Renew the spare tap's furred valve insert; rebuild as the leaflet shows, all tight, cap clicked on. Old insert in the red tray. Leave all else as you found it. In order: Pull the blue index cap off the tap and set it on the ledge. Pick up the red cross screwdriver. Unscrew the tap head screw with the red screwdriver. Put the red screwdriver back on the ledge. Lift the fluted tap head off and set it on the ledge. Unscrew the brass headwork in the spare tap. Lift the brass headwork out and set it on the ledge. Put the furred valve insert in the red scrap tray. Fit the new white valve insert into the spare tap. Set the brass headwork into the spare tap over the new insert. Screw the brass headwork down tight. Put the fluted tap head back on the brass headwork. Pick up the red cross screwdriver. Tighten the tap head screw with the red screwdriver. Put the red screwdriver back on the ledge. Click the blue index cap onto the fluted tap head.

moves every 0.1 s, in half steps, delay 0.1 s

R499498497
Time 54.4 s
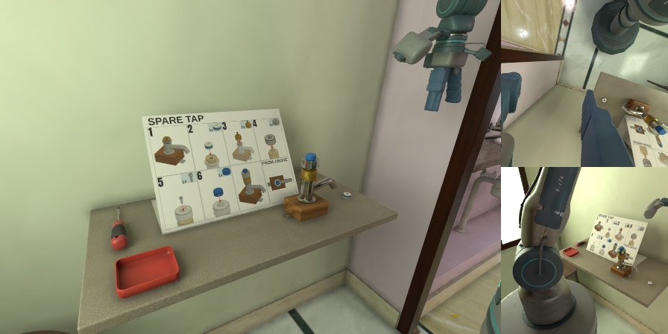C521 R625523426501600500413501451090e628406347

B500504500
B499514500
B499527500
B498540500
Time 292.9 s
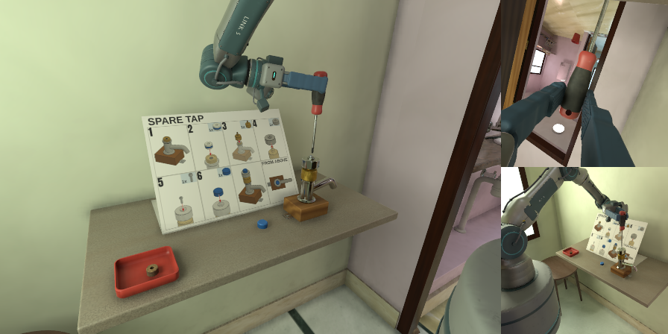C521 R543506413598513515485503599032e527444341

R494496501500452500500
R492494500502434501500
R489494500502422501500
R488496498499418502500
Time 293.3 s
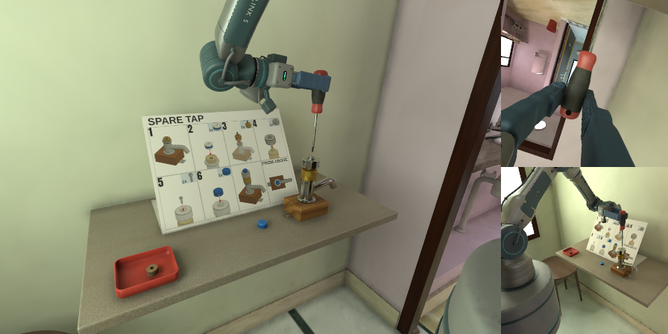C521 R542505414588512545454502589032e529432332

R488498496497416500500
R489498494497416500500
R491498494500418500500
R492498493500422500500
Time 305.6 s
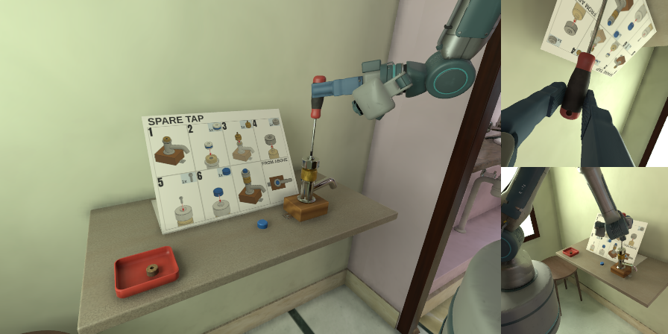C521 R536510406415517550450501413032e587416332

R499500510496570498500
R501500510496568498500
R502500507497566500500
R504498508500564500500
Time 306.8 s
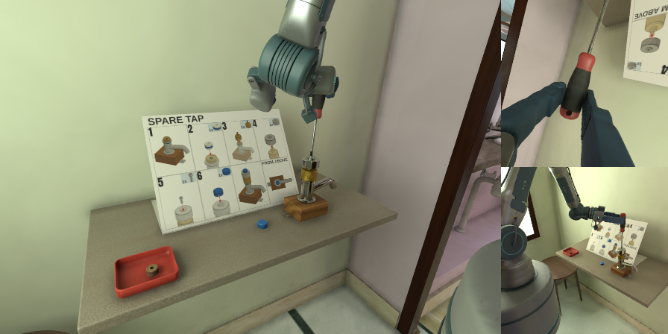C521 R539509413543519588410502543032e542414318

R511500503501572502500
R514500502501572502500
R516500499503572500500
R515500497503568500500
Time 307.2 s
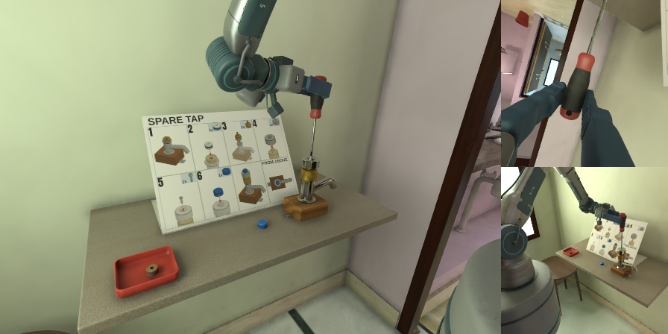C521 R541509413582520554445502583031e531426327

R514502497503560499500
R513502495502546501500
R512502496502530501500
R509498496502516500500
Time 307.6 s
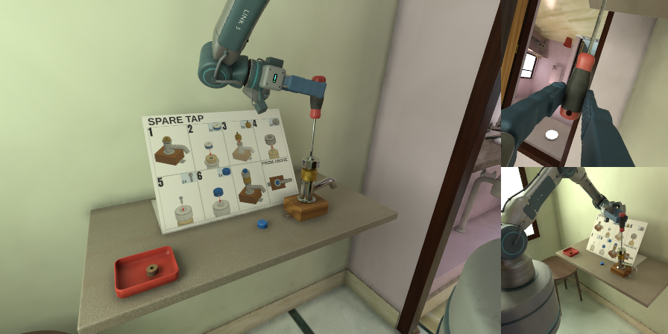C521 R542509413596520518481502598031e527441339

R504492499500508498500
R504486501
R504478499
R504478499502494500500
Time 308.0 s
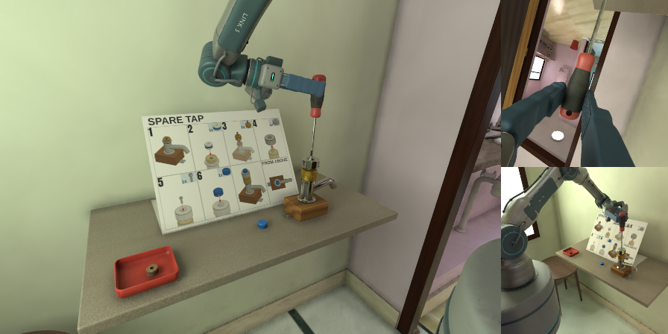C521 R543508413597519513486502599031e527444341

R500486500502486500500
R498494500500472500500
R494498501500454500500
R492496500502436501500
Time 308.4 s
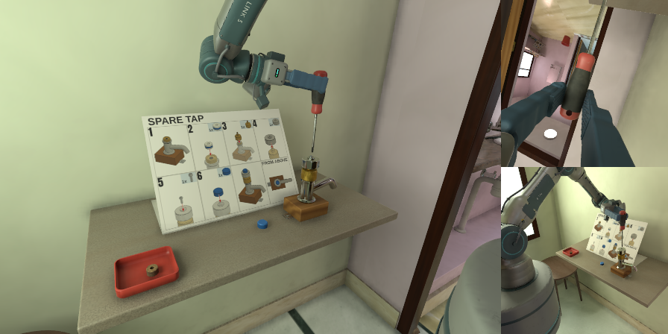C521 R542506413594519527472502596031e528438337

R490494498502424501500
R488494496500418500500
R489496495497416500500
R490498493497416500500
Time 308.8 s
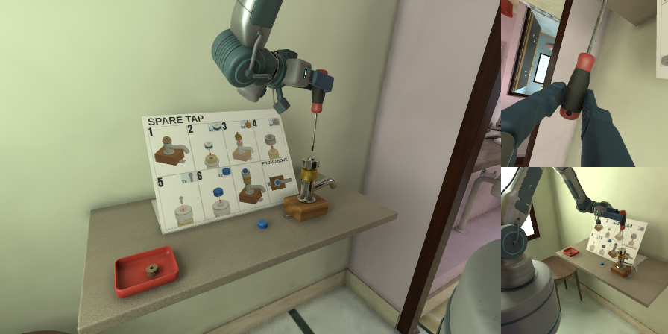C521 R540506413566518573426501567031e534422323

R494498492498418501500
R495500491500420500500
R495500491500426500500
R496498491500430500500
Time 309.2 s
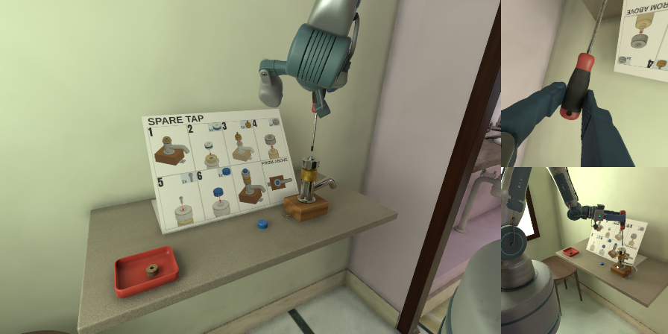C521 R537506411514519597401501514031e549410314

R497496492500434500500
R500496492502434500500
R501496492502436500500
R503496490502436501500
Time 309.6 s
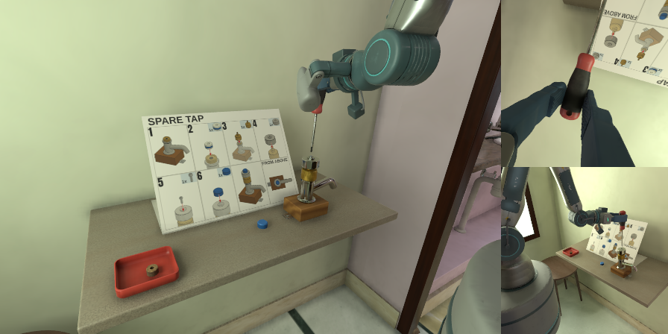C521 R536507409468519593406501467031e564407315

R502494490502436501500
R502494492502434501500
R505494494502430501500
R507496493503424500500
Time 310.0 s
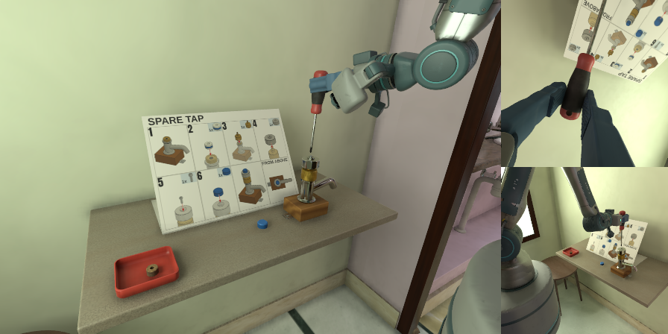C521 R536507406430520568430500428031e579408321

R508496491503418500500
R510496489503414501500
R511496491503414501500
R511498493502416501500
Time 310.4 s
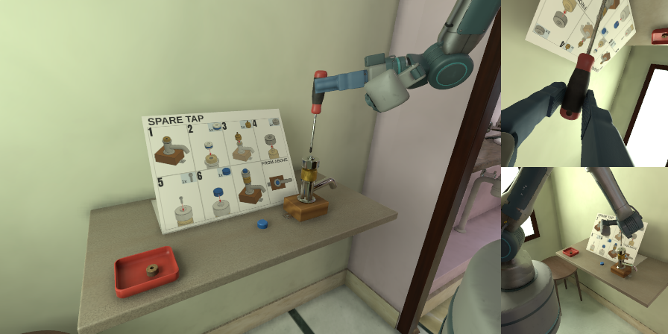C521 R537507403404520518482501402031e589417334

R510498495502424502500
R508496494502438502500
R505494495502458502500
R504496495499474502500
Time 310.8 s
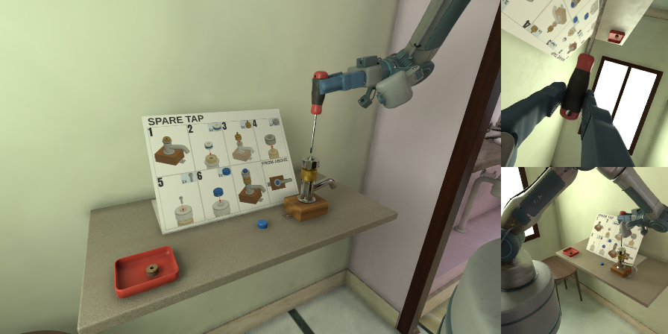C521 R540507403407520469532501405031e590433350

R501496496499488502500
hold
hold
hold
R499498497
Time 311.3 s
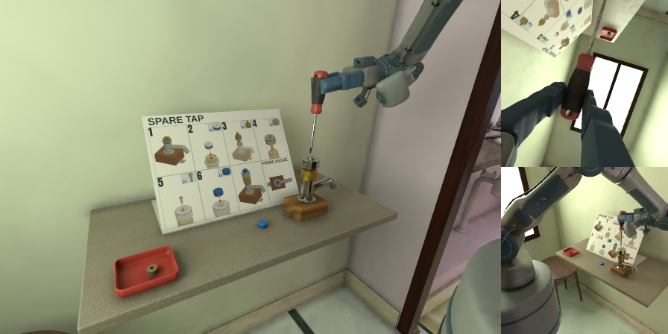C521 R540507403410519462539501408031e589437353

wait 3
R499502497503500497500
R497508497504500495500
R497508497
R499508497501500498500
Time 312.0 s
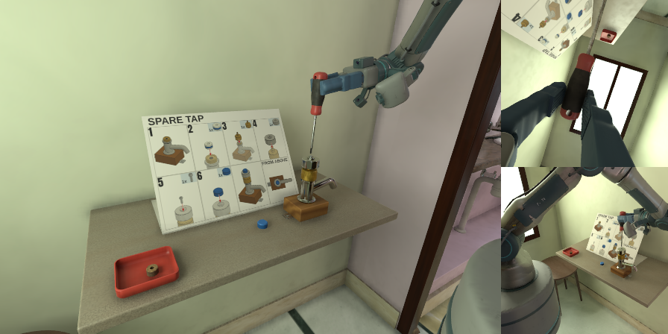C521 R540508403410521462539501408031e589437353

R499508497
R500508496
R497506497500506500500
R496506498500512500500
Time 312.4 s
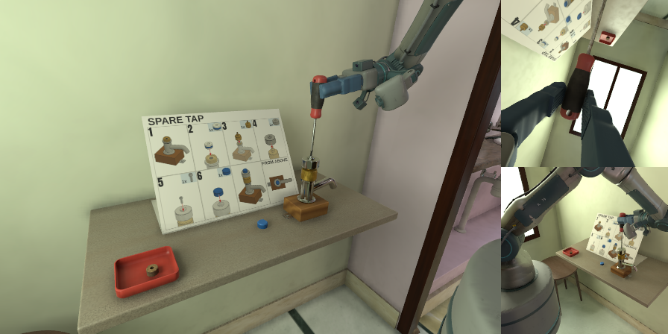C521 R540510403410522462539501408031e589438354

R494506499501524498500
R494506500501536498500
R493504502501548498500
R493504502501554498500
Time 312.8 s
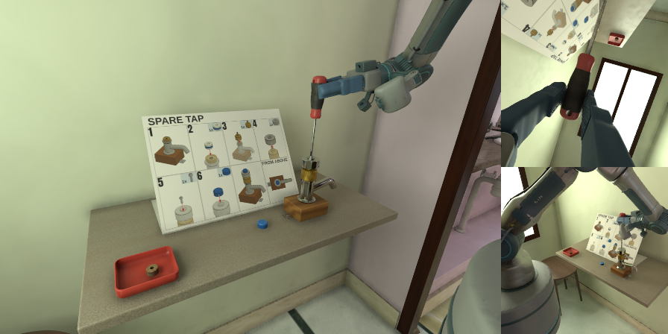C521 R539510403405521477524502403031e590433349

R493504505499556496500
R496504506498558496500
R496504506498558496500
R499504506497556496500
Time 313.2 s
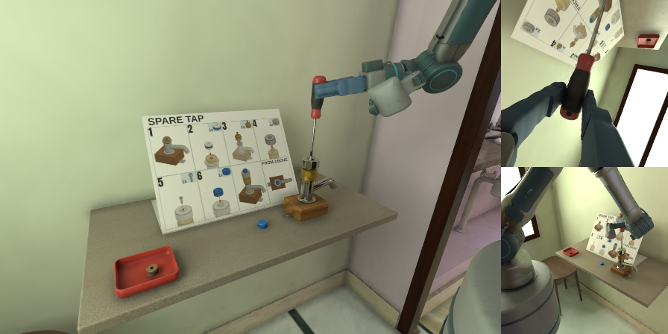C521 R537510404403520516484502401031e590421339

R498504507497556497500
R498504507499556496500
R498504505498558496500
R501504506498558497500
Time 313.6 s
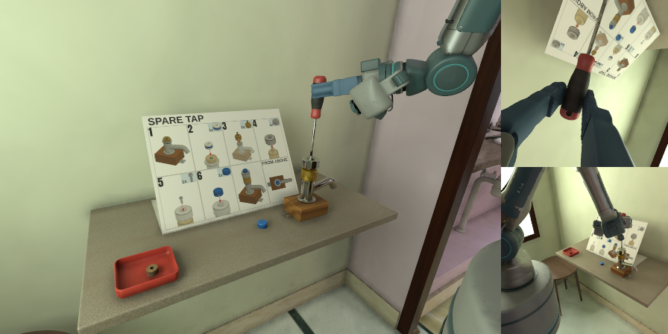C521 R536510406418520553446502416031e585413329

R502504506496556498500
R503502506497556500500
R503504505497558500500
R504504505498558499500
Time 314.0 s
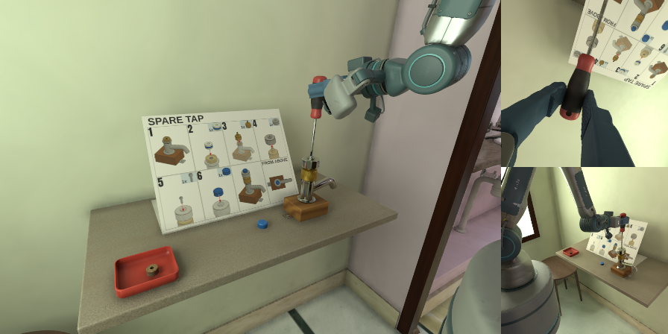C521 R536510408445521581417502444032e574409322

R503504506498558499500
R506502507499558502500
R509502505499560502500
R509502504500560502500
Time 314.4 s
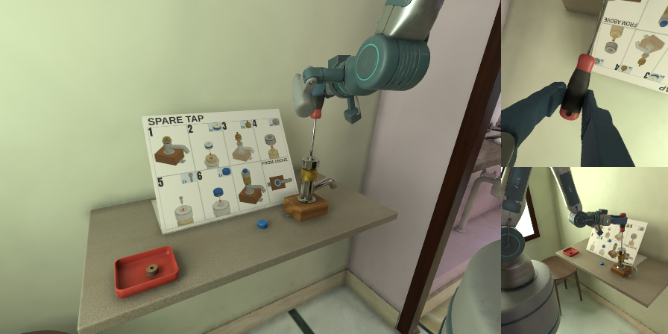C521 R536510410482522596402503481032e560408317

R508504503502560502500
R510504504502558502500
R508504503500554502500
R509504502500546502500
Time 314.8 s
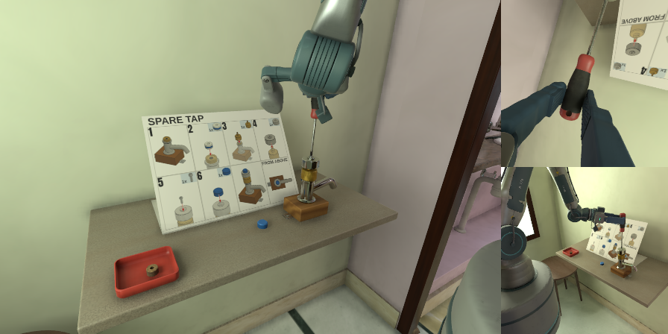C521 R537510412522522595402503522032e547411316

R508504500502534501500
R507504497503522501500
hold
R506504499501506502500
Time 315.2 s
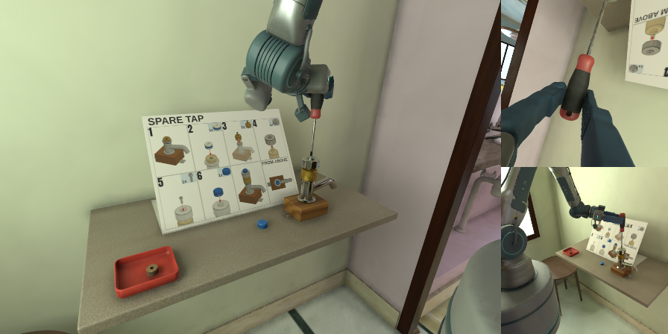C521 R538510412544522587410503544032e540415318

R506506499
hold
R505504497
R504494500
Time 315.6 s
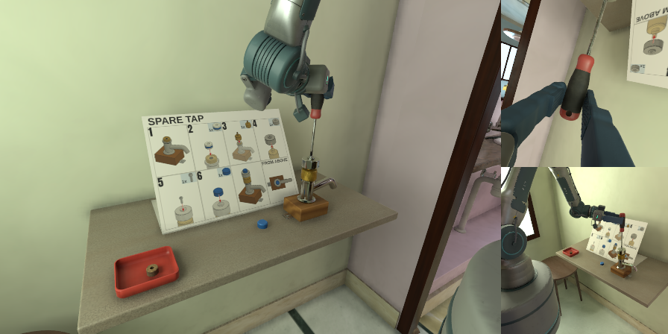C521 R538510412545522587411502545032e540415318

R502482499500502500500
R487468495496490495500
R465456488494476487500
R435472472486458478500
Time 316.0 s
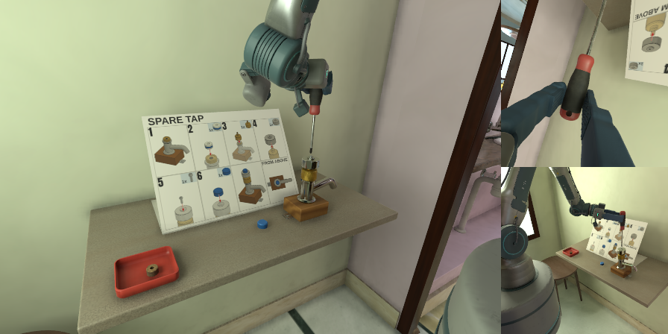C521 R536506412541523588409505541031e542414316

R406494464481444468500
R388512454479438463500
R384522443480436462500
R385528434482436462500
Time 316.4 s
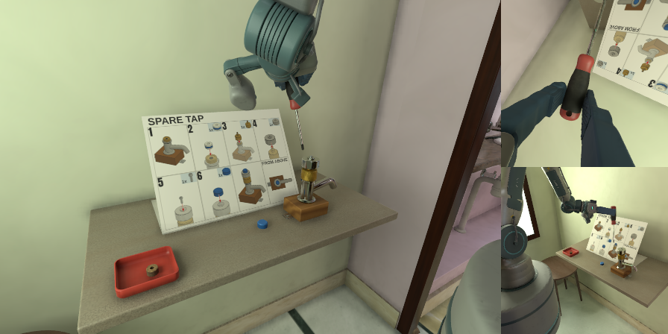C521 R516506404511529595405530502031e544408307

R389532428484436461500
R394538422487438461500
R400542417488438462500
R406546413491438461500
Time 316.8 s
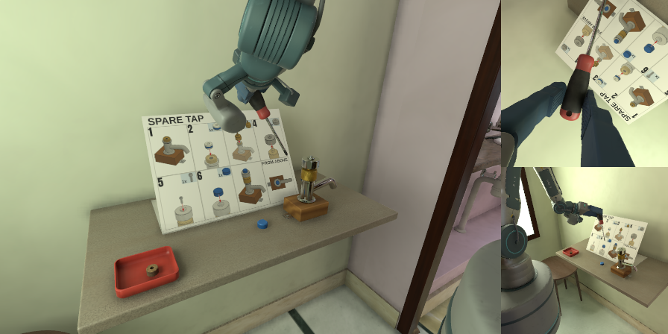C521 R494513389480539590425553460031e544406301

R414550407492438458500
R423556402492436458500
R431558400495434456500
R441560399496434457500
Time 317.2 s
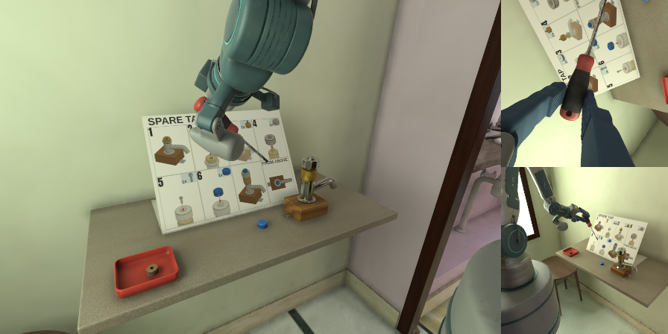C521 R476524370458553573468567433031e541407298

R449562398498434458500
R454566402498432456500
R453568406499432456500
R442566416497434457500
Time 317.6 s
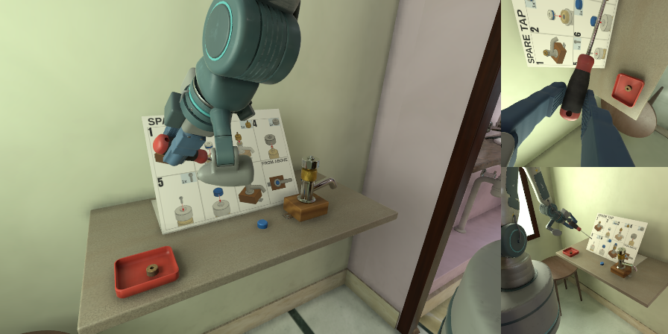C521 R465538350448569550523568431031e536408296

R429564428494438457500
R410560451492446462500
R396554476490454469500
R391550501489462475500
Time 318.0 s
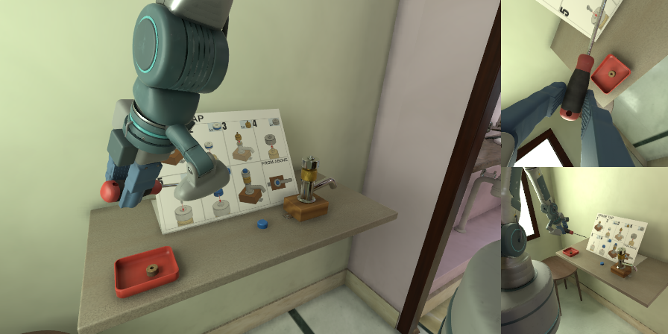C521 R448551338454585527566553447031e525415298

R395546517490464475500
R405552531496460473500
R423562542501452473500
R453568553509444470500
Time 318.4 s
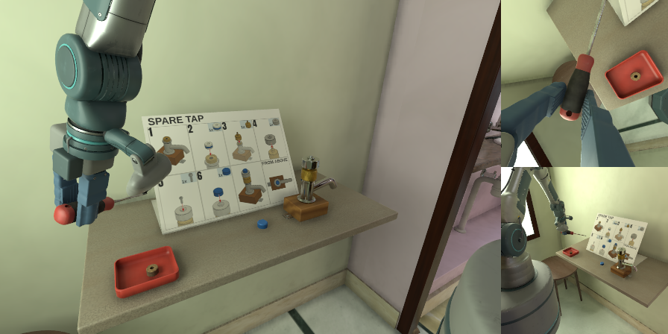C521 R427562342467594511588534467031e509431305

R482570561516438469500
R505568568520436467500
R517564574522436465500
R523558573523444467500
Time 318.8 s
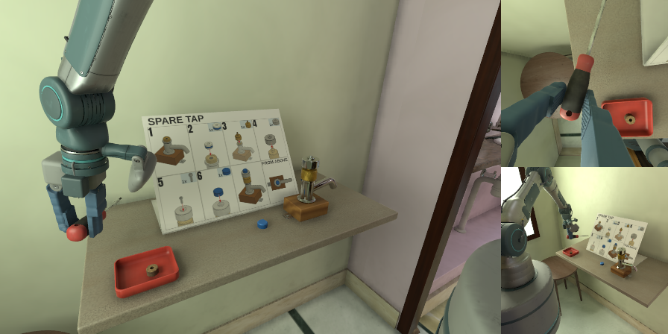C521 R423577355486599510598512513031e498451314

R524552565520454470500
R519546543514470481500
R511542520508486490500
R507534504
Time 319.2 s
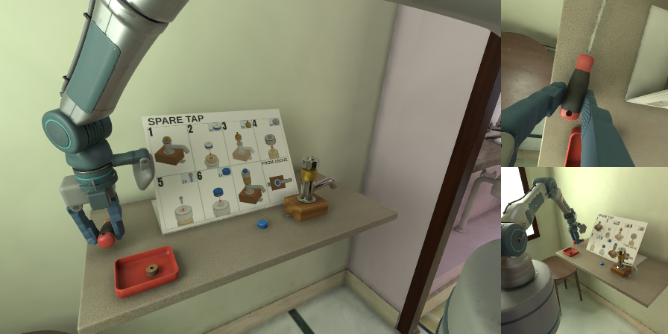C521 R427588367500598518591492541031e494466318

R503522499
R503508499
R503500499
hold
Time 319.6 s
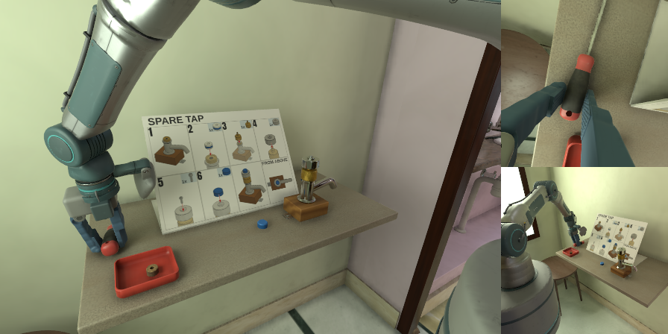C521 R427592367501598520591491541031e492470318

hold
R504500500500500500511
hold
hold
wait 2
